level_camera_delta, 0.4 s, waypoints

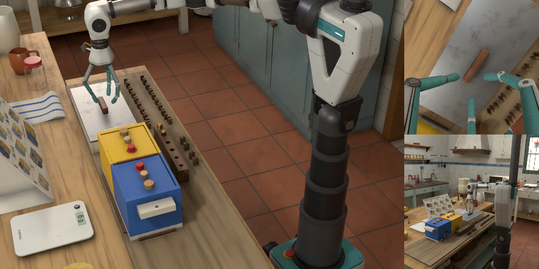R -361 1087 1788, -2 100 -1, 91 2 41, 54, tips 0 -34 200, 29 17 200, -29 17 200. Base. Camera 1212, -1 57 82, 100 2 0

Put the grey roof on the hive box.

R481514529501507499501t500500500i500500500m500500500 B500500500
